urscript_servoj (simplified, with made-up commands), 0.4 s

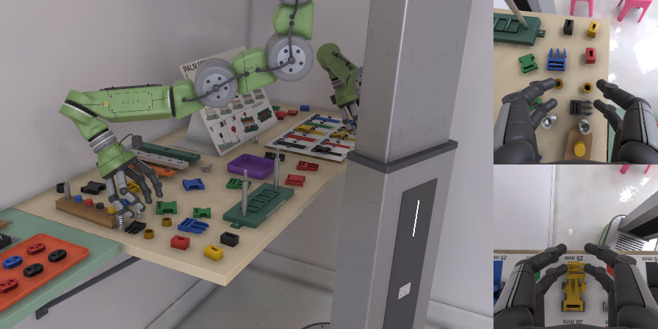R joints 24 -9 34 73 48 -161 -73, 319 -402 58, -46 -19 -87, -39 92 0, 26, tips 18 -21 147, 18 21 146, -18 20 146, -18 -21 146. L joints 52 -1 56 28 59 -165 -43, 225 486 70, -54 -29 -79, -47 88 -1, 61, tips 19 39 147, 18 -38 147, -18 -38 146, -18 38 146. Torso joints 785. Base. Camera -838 1125 657, 69 -62 -37, -65 -76 4
right: servoj([0.4212, -0.1536, 0.5895, 1.2821, 0.8362, -2.8171, -1.2766])
right: rq_move(203)
right: set_thumb([0.018, -0.021, 0.147])
right: set_index([0.018, 0.021, 0.146])
right: set_middle([-0.018, 0.020, 0.146])
right: set_ring([-0.018, -0.021, 0.146])
left: servoj([0.9161, -0.0149, 0.9848, 0.4970, 1.0313, -2.8817, -0.7479])
left: rq_move(132)
left: set_thumb([0.019, 0.039, 0.147])
left: set_index([0.018, -0.038, 0.147])
left: set_middle([-0.018, -0.038, 0.146])
left: set_ring([-0.018, 0.038, 0.146])
set_torso([0.785])
set_base([0.000, 0.000, 0.0000])

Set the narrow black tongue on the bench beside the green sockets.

right: servoj([0.4467, -0.1365, 0.5571, 1.2871, 0.8064, -2.7910, -1.2992])
right: set_middle([-0.018, -0.002, 0.136])
right: set_ring([-0.018, 0.003, 0.136])
left: servoj([0.9277, 0.0273, 0.9251, 0.5225, 1.0009, -2.8756, -0.7821])
left: set_index([0.018, -0.039, 0.147])
left: set_middle([-0.018, -0.038, 0.147])
left: set_ring([-0.018, 0.038, 0.147])
set_base([0.000, 0.000, 0.0003])
